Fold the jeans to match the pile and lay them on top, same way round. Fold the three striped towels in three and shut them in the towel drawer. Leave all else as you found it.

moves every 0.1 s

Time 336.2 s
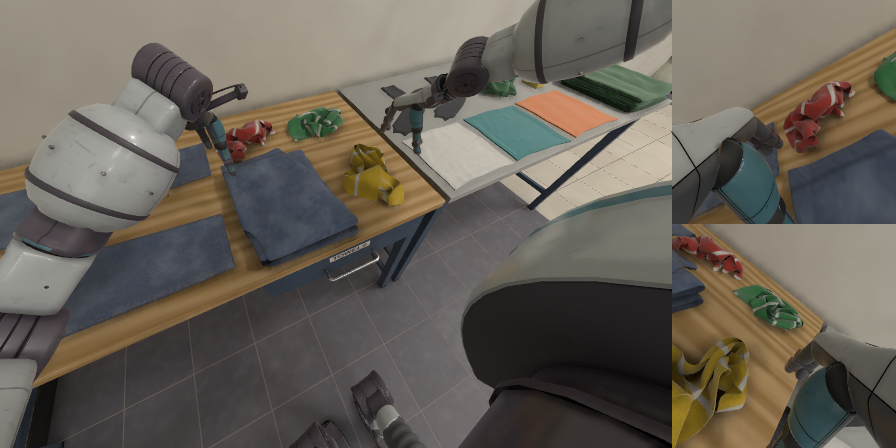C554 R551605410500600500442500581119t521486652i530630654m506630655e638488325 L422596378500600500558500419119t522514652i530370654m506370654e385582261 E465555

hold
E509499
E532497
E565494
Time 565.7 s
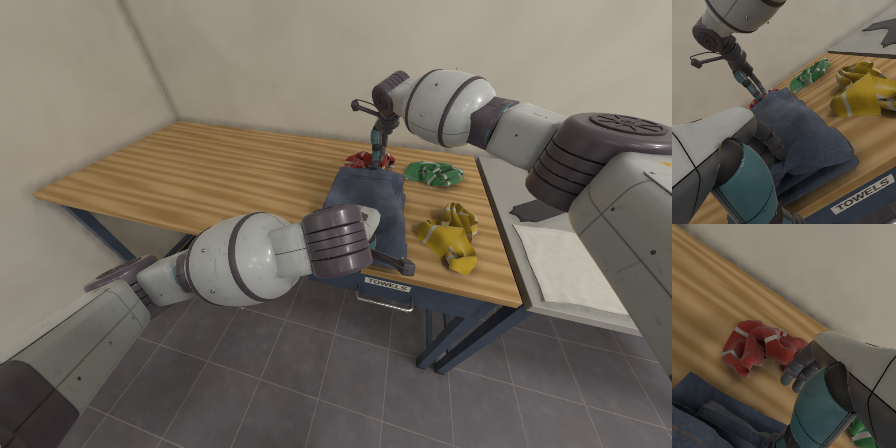C543 R537602440495598483525518595071t521512654i530603654m506603654e590538324 L515602337505598518474518405076t521490653i530394654m506393655e400600308 E505545

R504486506 L492485494i500501500m500502499
R504482504 L491480495m500503499
R506481503e500488500 L491479497
R507482501 L490481499
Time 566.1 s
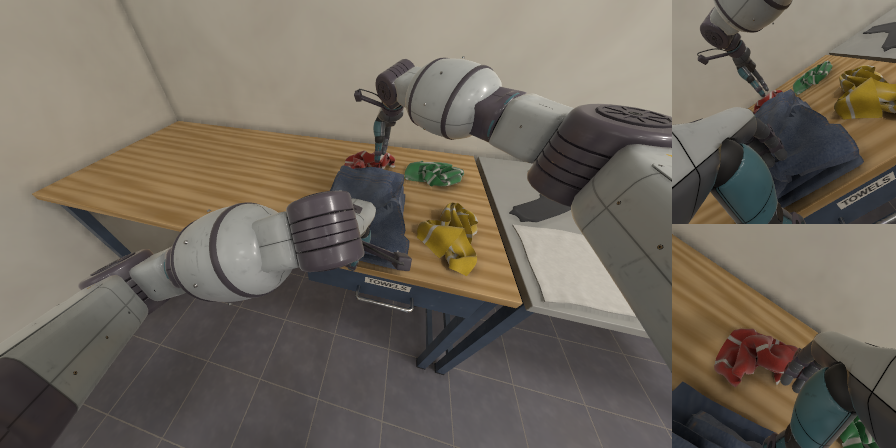C543 R539595442495599483525517595071t521512654i530603654m506603654e589535324 L512595335505598517474518405076t521490653i530394654m506394654e399597310 E505545

R507482500 L490483500
R508485499 L489485501m500500501e493489504
R509485499 L488486503m500499500
R510485498 L487487504m500499500
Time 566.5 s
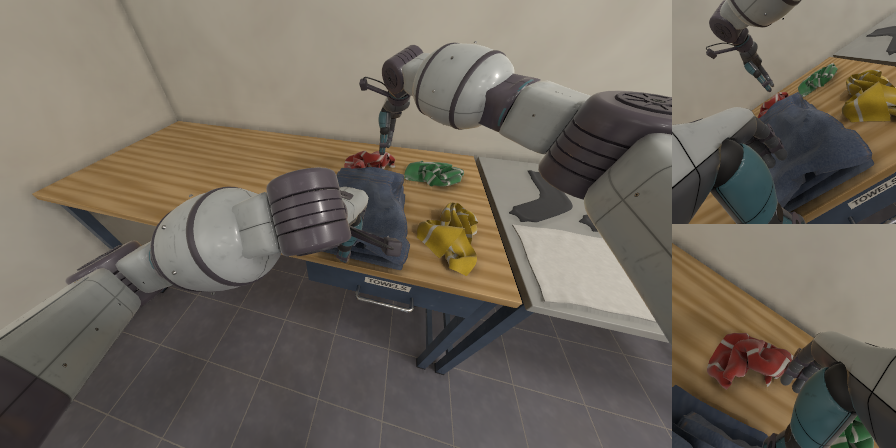C543 R542588442495599484525517595071t521512654i530603654m506603654e592531323 L507588335505598517474518405075t521490653i530394654m506395654e396593311 E505545

R511484498 L487488505m500499500
R513485497 L487488506
R514486496 L486488507
R514486496e510490496 L486489508
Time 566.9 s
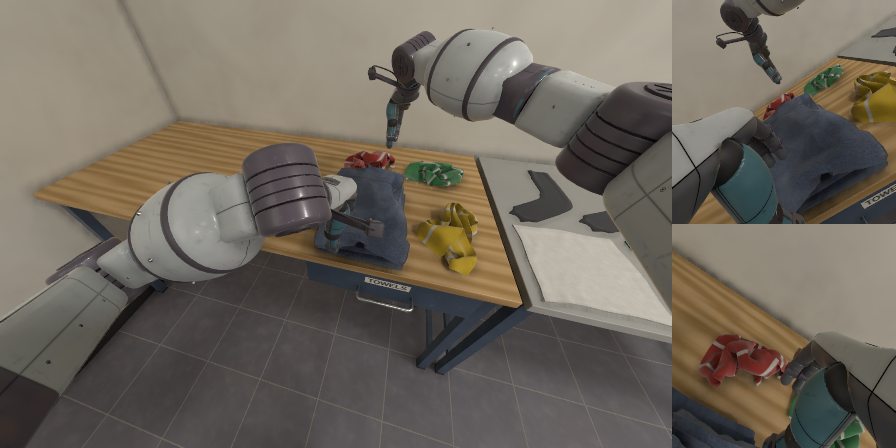C543 R547581441495599484525517595071t521512654i530603654m506603654e596529321 L501583338505598517474518405075t521490653i530394654m506394654e391590310 E505545

R515486495 L485490509
R515486494 L483491510
R517486492 L483492511
R517487492 L484492513
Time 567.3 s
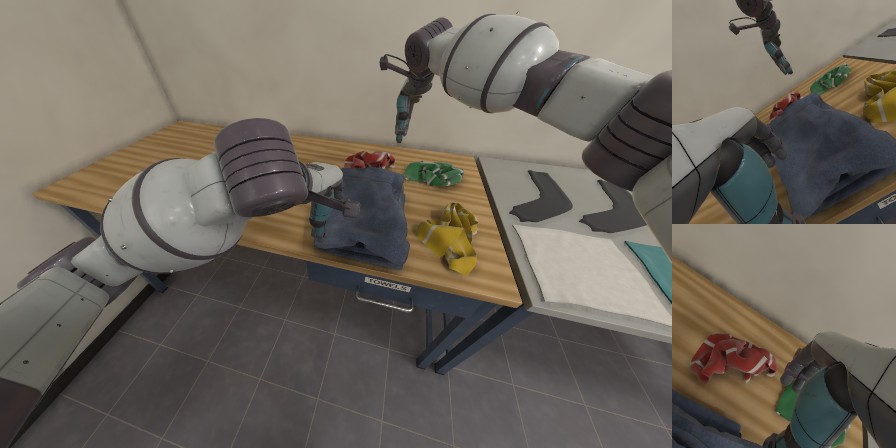C543 R554575439495599484525517595071t521512654i530603654m506603654e602525319 L494579342505598517474518405075t521490653i530394654m506394654e384587307 E505545

R515490493 L487494511
R510493495 L490496508e488493496
R505496497 L494499504
hold
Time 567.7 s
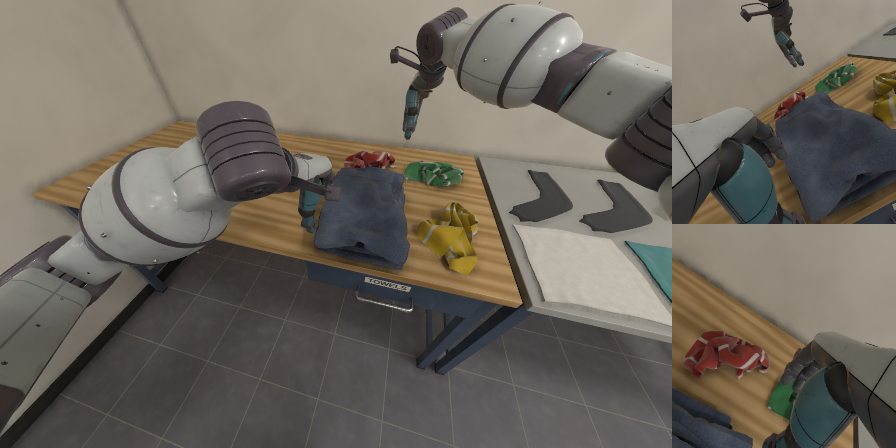C543 R558572436495599484525517595071t521512654i530603654m506603654e606524317 L490577345504598517474518405075t521490653i530394654m506394654e379584306 E505545

hold
hold
R497503499 L507502502499500500500
R494505497501500500500 L514505504
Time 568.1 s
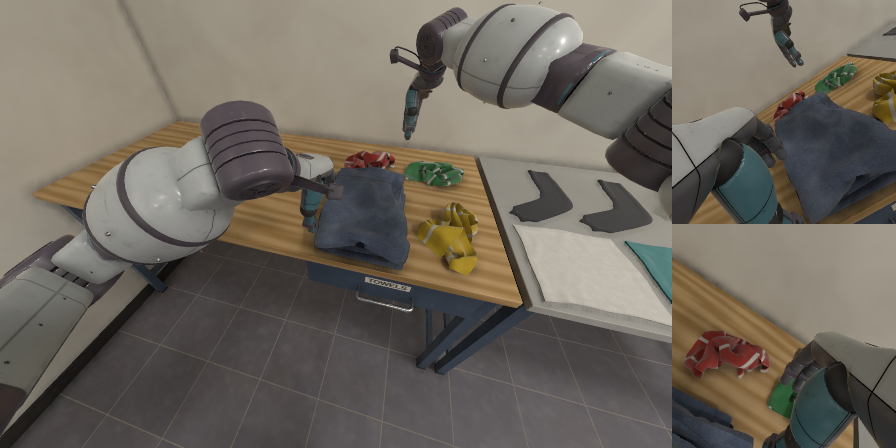C543 R558572436495599484525517595071t521512654i530603654m506603654e606524317 L491577346505599517474517405075t521490653i530394654m506394654e381584306 E505545

R490510496502500499500 L522508506498500501500
R488513495502501499500e504502497 L527510507498500501500
R486516494502501499500 L528512507497500501500
R487516493503500499500 L526513506498500501500
